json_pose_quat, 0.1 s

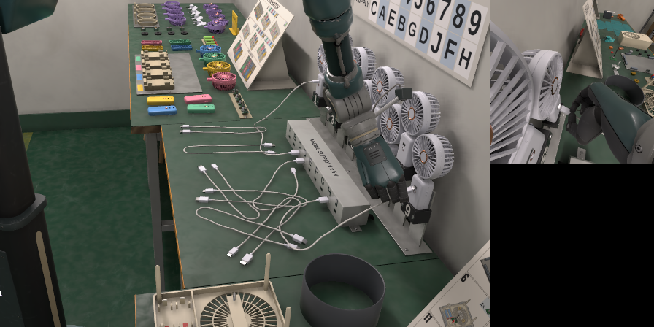R 138 -746 922, 23 -44 -87, -94 -32 -9, 0, tips 17 38 107, 19 51 109, 7 45 65, -10 42 58, -22 41 53. Base. Camera -738 -602 1470, 85 17 -51, 22 -97 4
{"arm": {"position": [0.138, -0.746, 0.922], "rotation": [0.111, 0.779, -0.573, 0.231], "gripper": 0.000, "thumb": [0.017, 0.038, 0.107], "index": [0.019, 0.051, 0.109], "middle": [0.007, 0.045, 0.065], "ring": [-0.010, 0.042, 0.058], "little": [-0.022, 0.041, 0.053]}, "base": [0.000, 0.000, 0.000]}

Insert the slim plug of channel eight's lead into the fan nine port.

{"arm": {"position": [0.139, -0.748, 0.927], "rotation": [0.112, 0.779, -0.572, 0.231], "thumb": [0.018, 0.044, 0.104], "index": [0.020, 0.045, 0.104], "middle": [0.007, 0.044, 0.066], "little": [-0.021, 0.041, 0.054]}}
